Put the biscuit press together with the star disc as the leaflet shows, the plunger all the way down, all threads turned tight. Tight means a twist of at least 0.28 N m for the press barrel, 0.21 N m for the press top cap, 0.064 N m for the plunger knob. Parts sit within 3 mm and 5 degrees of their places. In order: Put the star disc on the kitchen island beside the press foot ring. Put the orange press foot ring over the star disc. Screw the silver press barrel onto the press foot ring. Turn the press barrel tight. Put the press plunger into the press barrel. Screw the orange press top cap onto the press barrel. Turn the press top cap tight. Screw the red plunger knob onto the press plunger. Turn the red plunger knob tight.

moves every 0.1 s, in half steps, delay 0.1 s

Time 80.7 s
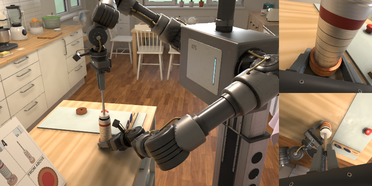C524 R457605502500600500455500590009e468519561 L455670503429542556562500578065e515611407

R502506501
R503508499
R503508499
R503506499
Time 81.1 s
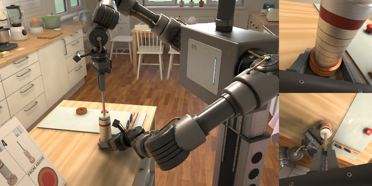C524 R458606502500600500455500590009e468519561 L455670503429542556562500578065e515611407

R502506501
R502504501
hold
hold
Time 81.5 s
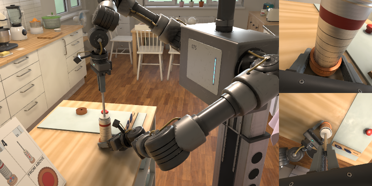C524 R458608501499600500455500590009e468520561 L456670503429542556562500578065e515611407

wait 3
R503498499
hold
hold
R503510499
R502522501
R502544501
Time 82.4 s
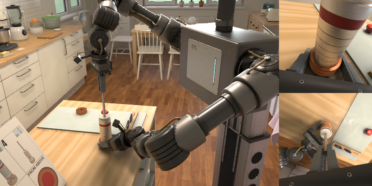C524 R458608501499600500455500589009e467520560 L456670503429542556562500578065e515611407

R500560500 L500500500
R500580500
R500590500
R502588501e476552484
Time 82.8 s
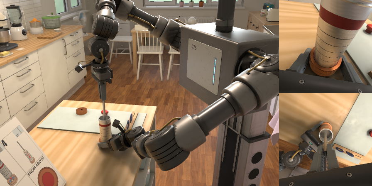C524 R458618501500600500455500590009e464527559 L456670503429542556562500578065e515611407

R502578501
R502556501
R502538501
R502520501
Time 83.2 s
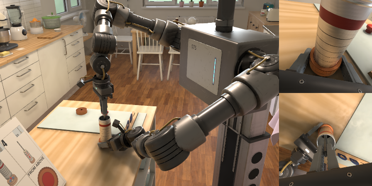C524 R458634501500600500455500590009e460536556 L456670503429542556562500578065e515611407

R500512500
hold
hold
hold
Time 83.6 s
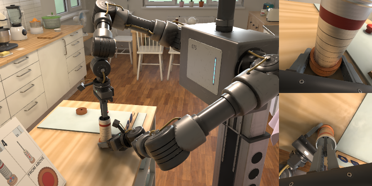C524 R458636501500600500455500590009e459538556 L456670503429542556562500578065e515611407

R500500500
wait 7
R500500500500500500515
hold
hold
hold
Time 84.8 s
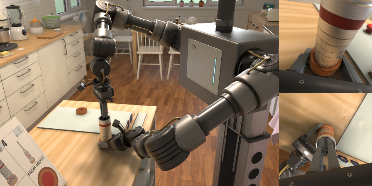C524 R458636501500600500455500590019e459538556 L456670503429542556562500578065e515611407

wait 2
R502496501
R503490499
R503478499
R503458499
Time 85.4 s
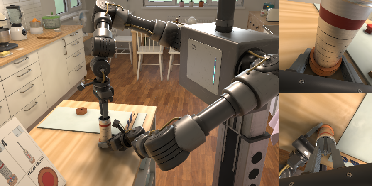C524 R458636502500600500455500590024e459538556 L456670503429542556562500578065e515611407

R499442502
R493436512500492500500
R484446530502484501540
R472470553500470500540
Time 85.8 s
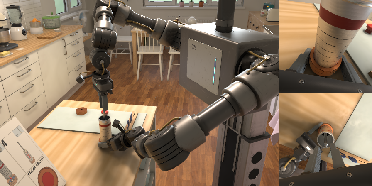C524 R458626502500600500454500589024e461532559 L456670503429542556562500578065e515611407

R459498574500456500540
R446528597500442500540e503512579
R436544610500434500534e499528582
R433554618500432500500e498548592
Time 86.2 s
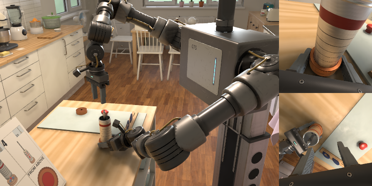C524 R451624515500600500433500574063e463531570 L456670503429542556562500578065e515611407

R433556618500430500500e498560592
R433558618502430501500e501566584
R433556618502428501500e506558576
R435556618502428501500e508560570
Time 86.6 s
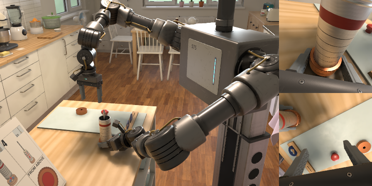C524 R438635537500600500407500537082e462540587 L456670503429542556562500578065e515611407

R433556618499428502500e511562565
R437558615499432502500e510556551
R439558609499434502500e508554540
R448552591502444501500e502548522
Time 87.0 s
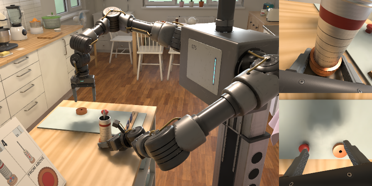C524 R425646559500600499400500492082e464552599 L456670503429542556562500578065e515611407

R460546568502456501500
R475536540501474503500
R488524519499486502500
R495512507
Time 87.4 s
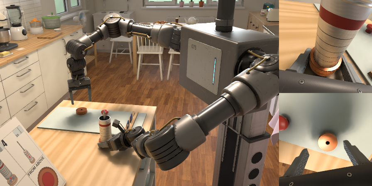C524 R417655573500600500407500463082e464559602 L455670503429542556562500578065e515611407

hold
hold
hold
hold
hold
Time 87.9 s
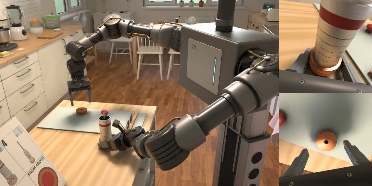C524 R416657574500600500408500461082e464560602 L456670503429542556562500578065e515611407

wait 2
R501504498
R499508497
R498518499
R498526499
R499536502
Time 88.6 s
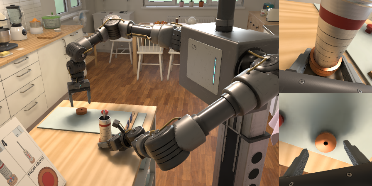C524 R416659574500600500408500461082e464561602 L456670503429542556562500578065e515611407

R498538499
R500540500
R500534500
R500526500
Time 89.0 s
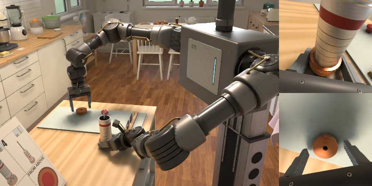C524 R416666574500600500408500461082e463565600 L456670503429542556562500578065e515611407

R500516500
R501508498
hold
hold
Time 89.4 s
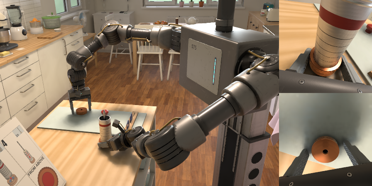C524 R416669574500600500408500461082e462568600 L456670503429542556562500578065e515611407

R500500500500500500495
hold
R502500501500500500495
hold
R502498501502500501495
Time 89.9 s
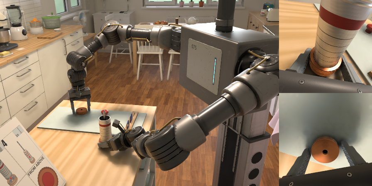C524 R416669574500600500408500461073e462568600 L456670503429542556562500578065e515611407

hold
R501498498500500500495
hold
R500500500500500500495
